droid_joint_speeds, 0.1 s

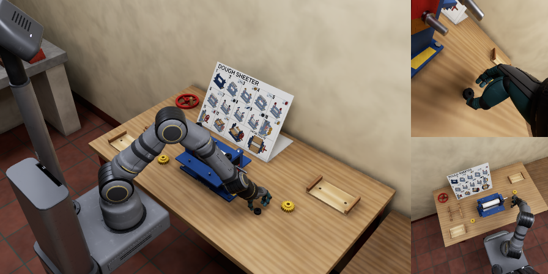R joints 31 38 -8 111 104 18 -120, 462 -248 844, 0 1 -100, 97 -26 0, 38, tips 13 14 104, 18 64 105, 3 64 105. Torso joints 574. Base. Camera -374 -855 2015, 54 56 -64, 70 -71 -3

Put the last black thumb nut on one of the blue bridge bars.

[-0.14, 0.26, -0.06, -0.10, 0.46, -0.07, -0.41, 0.52, 0.000, 0.000, 0.000, 0.000, 0.000, 0.000, 0.000, 0.000, 0.000, -0.001, 0.000, 0.000, 0.00]
